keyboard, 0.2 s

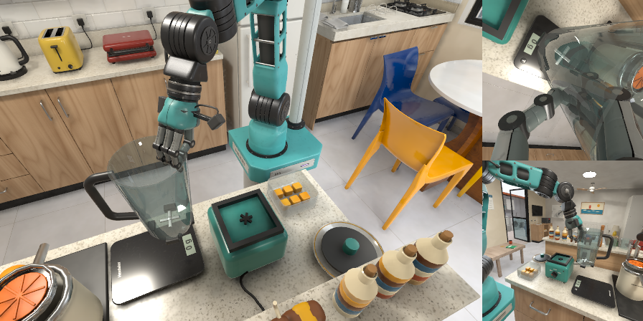R -134 347 375, -21 91 -36, -45 -41 -79, 0, tips 0 -7 121, 19 9 123, 0 5 123, -19 8 123. Camera 1546, -1 68 73, 100 1 0

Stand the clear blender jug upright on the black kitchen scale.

> a31 f28 s6 e1
